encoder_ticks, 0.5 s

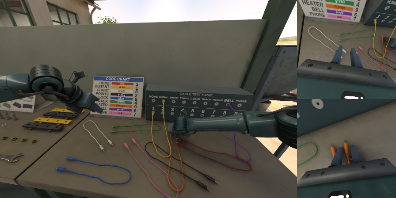R joints 97 20 -119 88 -128 58 94, 615 -103 16, 64 -8 -76, -12 -99 1, 26. L joints 131 71 -114 122 -95 67 42, 478 281 227, 60 -11 -79, -18 -98 1, 26. Torso joints 386. Base. Camera 121 11 466, 90 11 -43, 12 -99 0
3148,2278,692,3047,594,2713,3117,26,3543,2855,749,3432,965,2813,2530,26,386,0,0,2048

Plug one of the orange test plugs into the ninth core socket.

3147,2277,691,3047,592,2712,3119,0,3543,2854,749,3432,965,2813,2531,26,386,0,0,2048
